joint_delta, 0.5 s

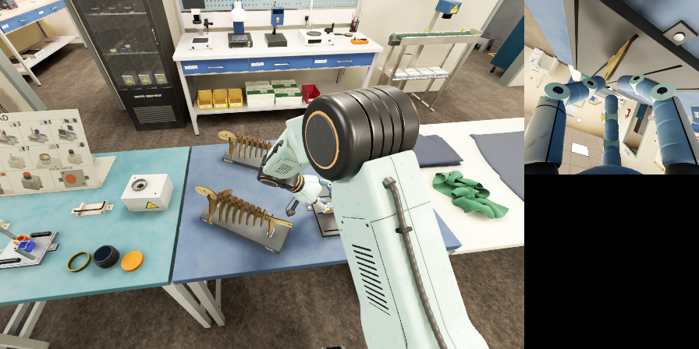R joints -13 36 104 -57 65 55, 460 -82 66, -3 -76 -64, 100 -3 -1, 19, tips 0 -18 146, 15 8 146, -15 9 146. Torso joints 276. Base. Camera 52 199 662, 68 -10 -73, -14 -99 0

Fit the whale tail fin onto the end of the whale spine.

R501506499497497504501i500501499m500500500 B500500500
